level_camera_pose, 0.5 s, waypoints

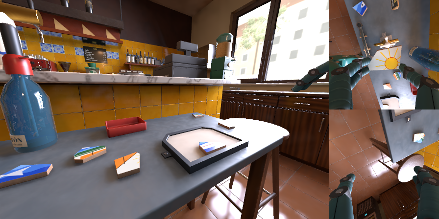R 390 27 240, 16 90 41, -22 -37 90, 126, tips 0 -75 146, 12 74 147, -12 74 147. L -372 -69 108, -2 100 2, -23 -2 97, 62, tips 0 41 145, 12 -37 146, -12 -39 146. Base. Camera 186, 0 21 98, 100 0 0
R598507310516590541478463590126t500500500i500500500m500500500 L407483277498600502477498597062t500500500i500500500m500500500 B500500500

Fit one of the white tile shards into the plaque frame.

L454483296501600509528491596047t500490499i500509499m500509499
